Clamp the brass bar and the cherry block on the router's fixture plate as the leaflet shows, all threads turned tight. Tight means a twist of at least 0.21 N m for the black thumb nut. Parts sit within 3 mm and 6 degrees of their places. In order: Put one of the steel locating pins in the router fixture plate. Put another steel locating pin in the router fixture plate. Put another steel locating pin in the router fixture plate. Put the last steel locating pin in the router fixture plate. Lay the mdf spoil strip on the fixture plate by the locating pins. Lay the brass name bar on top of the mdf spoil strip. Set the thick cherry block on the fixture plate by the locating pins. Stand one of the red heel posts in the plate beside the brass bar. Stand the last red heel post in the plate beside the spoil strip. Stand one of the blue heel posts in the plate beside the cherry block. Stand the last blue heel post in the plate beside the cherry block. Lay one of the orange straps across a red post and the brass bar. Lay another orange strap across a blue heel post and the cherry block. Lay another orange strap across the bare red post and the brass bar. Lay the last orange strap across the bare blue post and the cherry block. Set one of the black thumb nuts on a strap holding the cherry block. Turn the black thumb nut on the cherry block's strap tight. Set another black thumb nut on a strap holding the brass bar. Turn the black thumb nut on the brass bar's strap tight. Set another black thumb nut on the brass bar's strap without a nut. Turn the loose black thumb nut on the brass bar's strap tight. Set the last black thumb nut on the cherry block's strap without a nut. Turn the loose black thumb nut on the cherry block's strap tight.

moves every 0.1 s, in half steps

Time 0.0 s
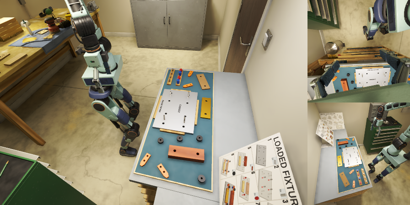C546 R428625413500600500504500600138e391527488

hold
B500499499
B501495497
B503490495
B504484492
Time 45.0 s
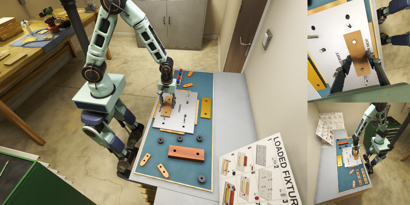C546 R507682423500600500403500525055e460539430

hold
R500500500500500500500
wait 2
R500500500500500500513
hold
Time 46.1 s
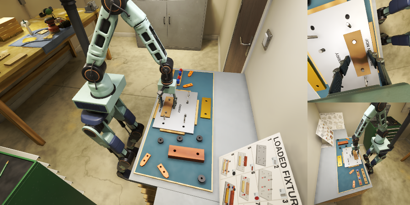C546 R507683423500600500403500525068e460539430

R502474502
R517450505
R538434508
R568442514
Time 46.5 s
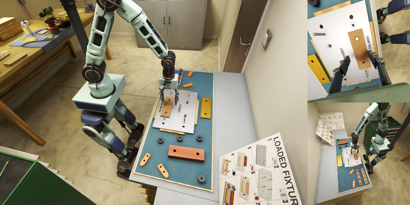C546 R511672424501600500403501525068e454536432

R591462520
R608480524
R608492524
R610498525
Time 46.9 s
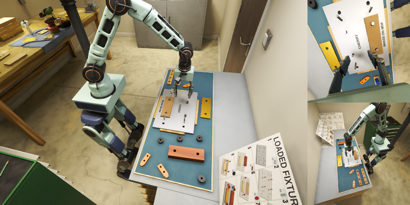C546 R532666429500600500403500525068e465543434

R608502526
R608506526
R608512524
R602530523
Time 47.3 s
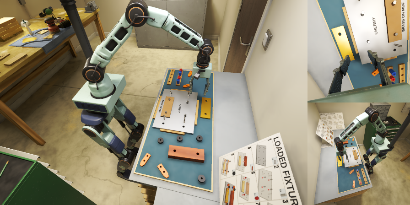C546 R556667434499600500403499525068e480556436

R589548519e564584515
R559558514
R528554507
R510532500
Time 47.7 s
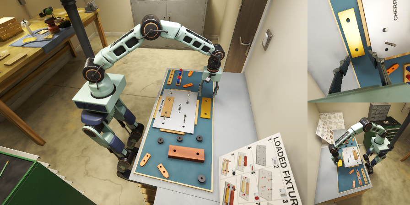C546 R570679437499600500403499525068e491572438

R504510499
hold
hold
hold
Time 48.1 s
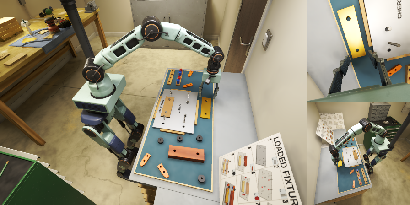C546 R570680437500600500403500525068e491572438

hold
hold
R500512498
R502524498500502500500
R500530498
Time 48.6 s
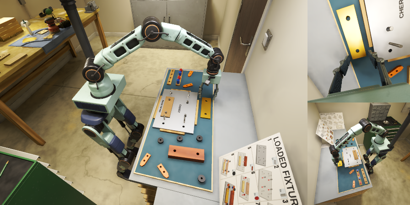C546 R570682437500600500403500525068e492574438

R500526500500500500479
R500516500
hold
hold
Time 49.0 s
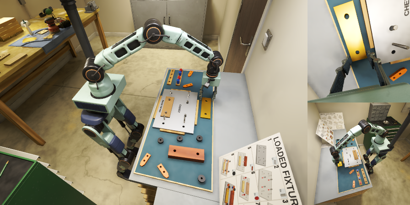C546 R570686437500600500403500525055e493576438

hold
hold
hold
R507500495
R514500489
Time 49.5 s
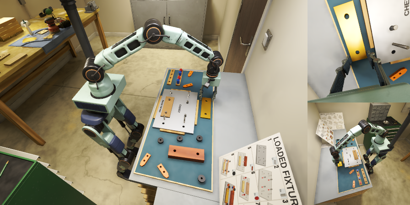C546 R570686437500600500403500526055e493576438

R514500487
hold
hold
hold
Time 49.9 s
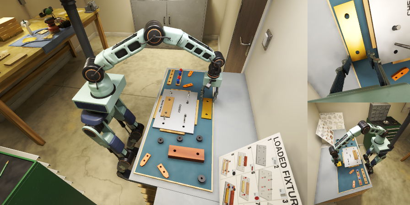C546 R572686436500600501403500526055e494577437

R500500500500500500500
hold
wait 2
R500500500500500500513
hold
